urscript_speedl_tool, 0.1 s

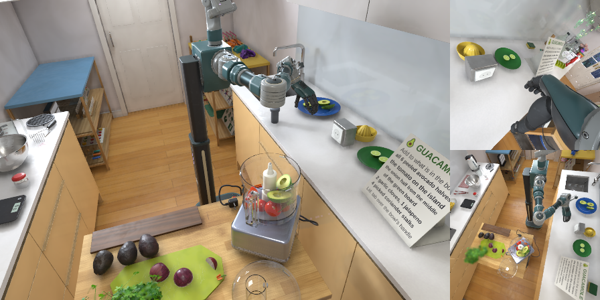R 346 651 1276, 4 100 3, 72 -1 -70, 87, tips 14 -4 124, 21 98 125, 4 98 125, -12 99 122, -27 95 107. Base. Camera 886, -4 56 83, 100 7 0

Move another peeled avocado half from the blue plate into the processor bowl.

speedl(in_tool([0.255, -0.105, 0.072, 0.01, -0.02, -0.56]), a=5)
rq_move(24)
set_thumb([0.000, 0.000, 0.000])
set_index([0.000, 0.000, 0.000])
set_middle([0.000, 0.000, 0.000])
set_ring([0.000, 0.000, 0.000])
set_little([0.000, 0.000, 0.000])
set_base([0.000, 0.000, 0.00])
